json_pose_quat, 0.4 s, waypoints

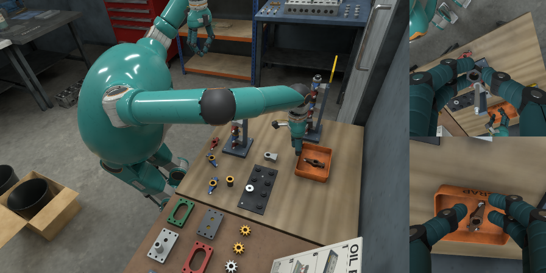R 634 -162 84, 14 3 -99, 9 99 4, 23, tips 0 -21 146, 12 20 147, -12 19 147. L 295 57 371, -2 0 -100, 76 65 -1, 7, tips 0 12 145, 12 -12 146, -12 -14 147. Base. Camera 431 -844 780, -14 72 -68, 99 9 -10
{"right": {"position": [0.634, -0.162, 0.084], "rotation": [0.068, 0.048, 0.996, 0.017], "gripper": 0.023, "thumb": [0.000, -0.021, 0.146], "index": [0.012, 0.020, 0.147], "middle": [-0.012, 0.019, 0.147]}, "left": {"position": [0.295, 0.057, 0.371], "rotation": [0.009, -0.419, -0.908, 0.003], "gripper": 0.007, "thumb": [0.000, 0.012, 0.145], "index": [0.012, -0.012, 0.146], "middle": [-0.012, -0.014, 0.147]}, "base": [0.000, 0.000, 0.000]}

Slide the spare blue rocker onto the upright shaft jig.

{"right": {"position": [0.554, -0.166, 0.082], "rotation": [0.061, -0.237, 0.969, 0.032]}, "left": {"gripper": 0.000, "thumb": [0.000, 0.006, 0.142], "index": [0.012, -0.007, 0.144], "middle": [-0.012, -0.008, 0.146]}}
